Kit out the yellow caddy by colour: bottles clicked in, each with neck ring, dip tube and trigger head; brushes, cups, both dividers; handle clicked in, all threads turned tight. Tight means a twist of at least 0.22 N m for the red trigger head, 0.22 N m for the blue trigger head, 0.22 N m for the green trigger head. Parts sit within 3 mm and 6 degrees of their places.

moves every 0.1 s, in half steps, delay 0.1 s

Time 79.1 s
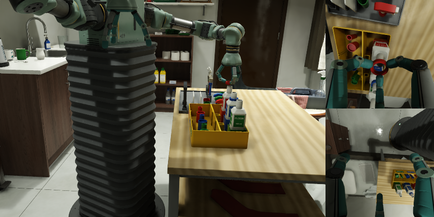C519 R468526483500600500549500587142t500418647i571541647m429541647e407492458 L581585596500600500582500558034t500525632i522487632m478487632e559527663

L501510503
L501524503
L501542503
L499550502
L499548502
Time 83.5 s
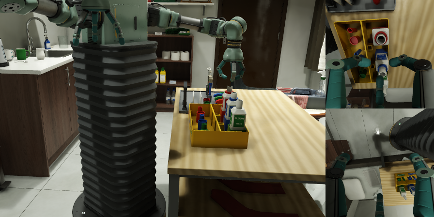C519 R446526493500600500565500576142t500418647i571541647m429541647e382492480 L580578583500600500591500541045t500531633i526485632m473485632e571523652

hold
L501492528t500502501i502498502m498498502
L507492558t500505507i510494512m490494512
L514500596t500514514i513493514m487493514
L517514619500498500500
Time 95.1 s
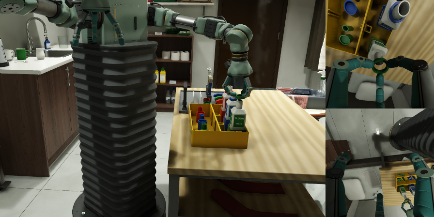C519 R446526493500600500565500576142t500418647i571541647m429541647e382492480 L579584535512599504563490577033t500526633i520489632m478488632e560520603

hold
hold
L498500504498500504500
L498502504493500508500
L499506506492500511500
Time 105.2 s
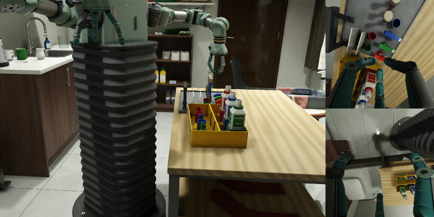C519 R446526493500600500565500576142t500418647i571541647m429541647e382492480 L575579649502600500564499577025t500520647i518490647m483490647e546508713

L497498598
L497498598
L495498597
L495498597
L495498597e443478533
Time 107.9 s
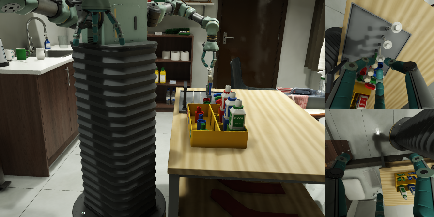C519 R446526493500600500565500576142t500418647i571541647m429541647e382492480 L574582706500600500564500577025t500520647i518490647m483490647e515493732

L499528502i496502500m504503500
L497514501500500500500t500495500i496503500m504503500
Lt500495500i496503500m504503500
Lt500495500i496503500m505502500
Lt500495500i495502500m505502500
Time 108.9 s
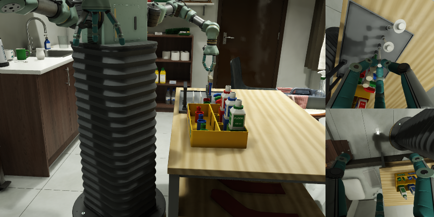C519 R446526493500600500565500576142t500418647i571541647m429541647e382492480 L574587705500600500564500577009t500511647i512494647m488493647e517496731

L499468502i491505495m510505495
L497434501
L497396501
L496372500e469464506
L494358494
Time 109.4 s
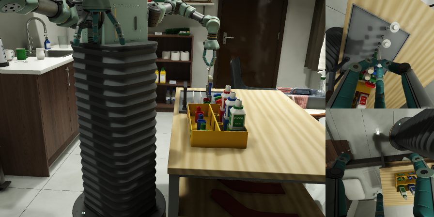C519 R447526493500600500565500576142t500418647i571541647m429541647e382492480 L574576706500600500564500577009t500511647i512493647m488493647e514493732

L489354487
L479358475
L468364462
L451378439e481458494
L435396414
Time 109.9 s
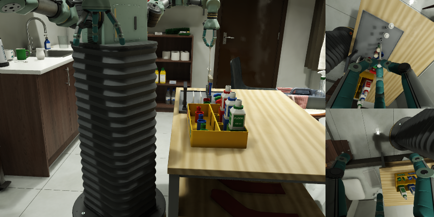C519 R447526493500600500565500576142t500418647i571541647m429541647e382492480 L571546701500600500564499577009t500510646i512493647m488493647e508482732

L421430391
L417462377
L429488363
L449500356e605542471
L472504359
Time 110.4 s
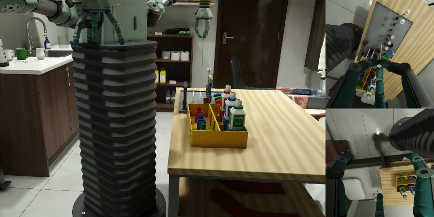C519 R446526493500600500565500576142t500418647i571541647m429541647e382492480 L556534676501600501564499577009t500510646i512493647m488493647e509479730

L488504371
L498504387498500499500e649592424
L499502413e632612421
L499502438e613628418
Re500500500 L498500453e591614417
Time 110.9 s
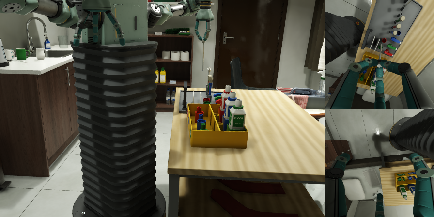C519 R447526493500600500565500576142t500418647i571541647m429541647e382492480 L554535651501600501564498577009t500510646i512493647m488493647e539495718

L497500455
L498500453499500502500
L501500453
L503500440
L509500409
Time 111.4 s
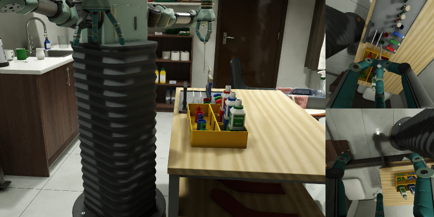C519 R446526493500600500565500576142t500418647i571541647m429541647e382492480 L555536640501600500564500577009t500510646i512493647m488493647e555511702

L515502376e569492378
L521502352e568482359
L526502343e556470355
Re503500499 L527502342498500499500e543464359
L528502344e529456363
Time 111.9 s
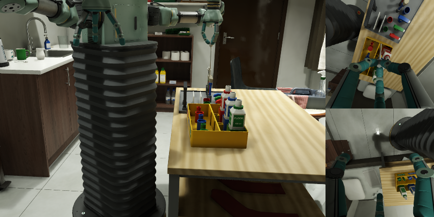C519 R447526493500600500565500576142t500418647i571541647m429541647e382492480 L560536612500600501564499577009t500510646i512493647m488493647e568509677

L530504345e519454365
L531504346e511466363
L534504345496500498500
L537504345
L540504344
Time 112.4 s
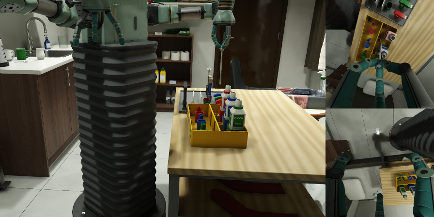C519 R446526493500600500565500576142t500418647i571541647m429541647e382492480 L567537578501600500564499577009t500510646i512493647m488493647e573500648

L540506347498500499500
L539504348
L537504356
L533504377
L526504407
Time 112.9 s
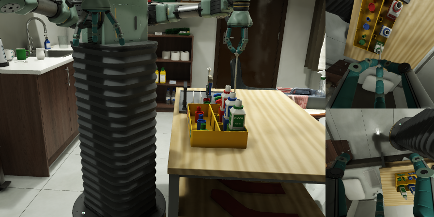C519 R446526492500600500565500576142t500418647i571541647m429541647e382492480 L576538545501600501564499577009t500510646i512493647m488493647e566496616

L516502450
hold
L504500502498500499500
hold
hold
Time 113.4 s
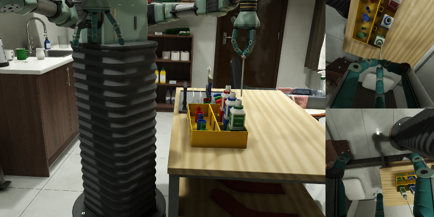C519 R446526493500600500565500576142t500418647i571541647m429541647e382491480 L579539535502600500564499577009t500510646i512493647m488493647e560494602

L499502506496500503500
L498504508493500505500
L500506513491500509500
L500506516491500509500
hold
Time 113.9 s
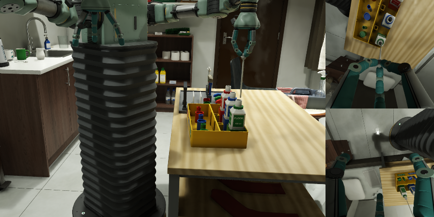C519 R446526492500600500565500576142t500418647i571541647m429541647e382492480 L579540536499600496564504577009t500510646i512493647m488493647e561496605

L500504509
L498516504
L497538501
L498564504
L500586504
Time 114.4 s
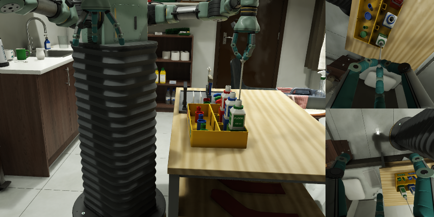C519 R446526493500600500565500576142t500418647i571541647m429541647e381492480 L579544536497600495564506577009t500510646i512493647m488493647e563500607

L502598505
L500604504
L498606504
L498606504
L498600504e487574495
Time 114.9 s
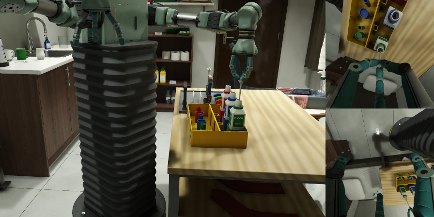C519 R446526493500600500565500576142t500418647i571541647m429541647e382491480 L579566537497600495564506577009t500510646i512493647m488493647e564513608

L498590504
L498572504
L500550504
L500526504
hold
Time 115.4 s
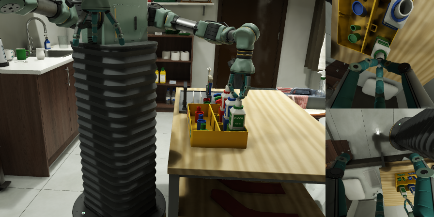C519 R446526493500600500565500576142t500418647i571541647m429541647e382492480 L579583536497600495564506577009t500510646i512493647m488493647e561526608

hold
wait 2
Lt500496497i492504495m508505495
L498498504t500501499i497502497m503502497
L498496504t500506500i503498499m497498499
L500490504t500506501i503498500
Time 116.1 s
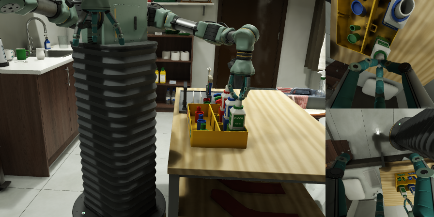C519 R446526493500600500565500576142t500418647i571541647m429541647e382492480 L579584537497600494564506577010t500511646i512493646m488493647e561527608

L501466507t500509501i506496501m493496500
L499440515t500506501m495497501
L497424548t500503500
L498426588
L498444624
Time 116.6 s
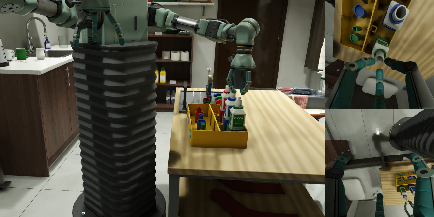C519 R446526492500600500565500576142t500418647i571541647m429541647e382492480 L579576539497600494564506577025t500521647i518490647m482490647e564523611

L498466647502500501500
L496486657
L497498660
L496504657503500499500
L496508657
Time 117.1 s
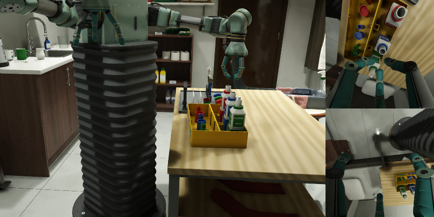C519 R446526493500600500565500576142t500418647i571541647m429541647e382492480 L578569568498600495564506577026t500520646i518490647m482490647e571521641

L494508656
L495510659
L496508657502500501500
L496508657
L496508657503500499500
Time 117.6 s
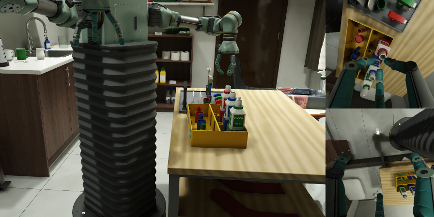C519 R446526493500600500565500576142t500418647i571541647m429541647e382492480 L577572602498600496564504577026t500520646i518489647m482490647e568521674

L496508657
L496508657503500499500
L494508656
L494508656503500499500
L494508656
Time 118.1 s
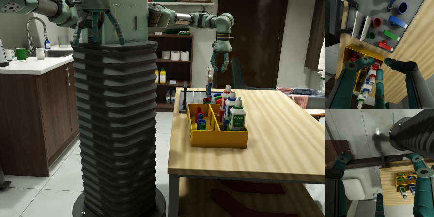C519 R446526493500600500565500576142t500418647i571541647m429541647e382492480 L576574636499600497564503577026t500521646i518489647m482490647e553513704

L497508656503500499500
L497508656
L495508655503500499500
L494508656e416446550
L494508656e421454541
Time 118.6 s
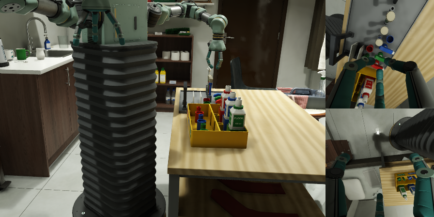C519 R446526493500600500565500576142t500418647i571541647m429541647e382492480 L576576670499600498564502577026t500521646i518489647m482490647e533497723

L494508656e426466535
L495508655503500499500e437474527
L496506650
L497506631
L495504605501500498500
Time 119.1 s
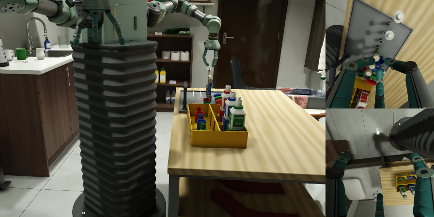C519 R446526493500600500565500576142t500418647i571541647m429541647e382492480 L575579703499600499564501577026t500521646i518489647m482490647e517489730

L497502564
hold
hold
hold
L499512497
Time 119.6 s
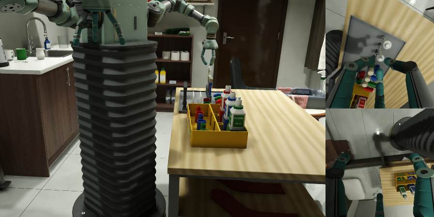C519 R447526493500600500565500576142t500418647i571541647m429541647e382492480 L574580717500600499564501577026t500521646i518489647m482490647e513488731

L501526498
L503540499
L503540499t500496500i496502500m504503500
L500528500i495503500m505503500
L498514499t500495500i495503500m505503500
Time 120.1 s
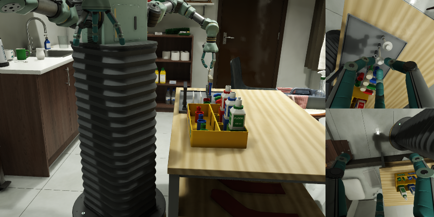C519 R446526493500600500565500576142t500418647i571541647m429541647e382492480 L575585717500600500564500577024t500520646i517490647m483490647e516490731

Lt500495500i495503499m505503499
Lt500495500i495503499m505503499
Lt500495500i500500499m505503500
Lt500499500i499500500m501500500
Lt500497498i495503498m505503497
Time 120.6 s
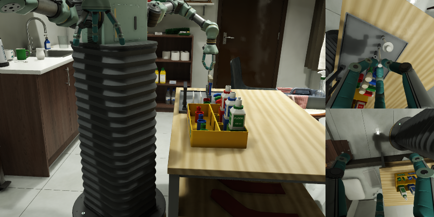C519 R446526493500600500565500576142t500418647i571541647m429541647e382492480 L575587717500600500564500577010t500513647i512493646m489493647e517491731

Lt500495497i492504497m507505495
Lt500496497i494503497m506504496
L497494501i494503497
L497470501t500495498m507504496
L497438501i493504496
